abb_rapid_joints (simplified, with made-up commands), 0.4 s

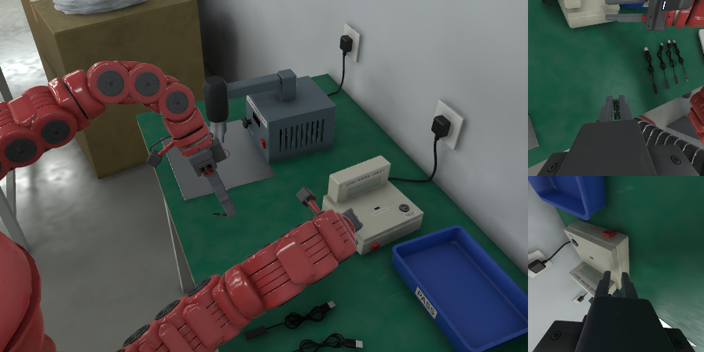R joints 47 10 -25 25 -12 -32 88, 715 -366 67, 78 5 -62, -50 65 -57, 20. L joints 23 32 -28 3 32 -31 -15, 613 -160 122, -9 -48 -87, -79 -50 36, 11. Torso joints 581. Camera 21 -497 796, 69 31 -66, 40 -92 -1
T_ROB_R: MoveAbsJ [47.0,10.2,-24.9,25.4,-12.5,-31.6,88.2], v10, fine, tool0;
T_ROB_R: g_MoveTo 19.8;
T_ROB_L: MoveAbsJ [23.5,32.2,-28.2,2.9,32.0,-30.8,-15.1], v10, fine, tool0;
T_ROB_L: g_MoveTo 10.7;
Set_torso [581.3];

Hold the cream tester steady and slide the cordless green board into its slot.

T_ROB_R: MoveAbsJ [24.3,8.2,-20.2,28.2,-22.6,-28.0,81.7], v300, fine, tool0;
T_ROB_L: MoveAbsJ [23.9,33.6,-26.9,1.3,35.2,-28.6,-0.7], v100, fine, tool0;
T_ROB_L: g_MoveTo 0.2;
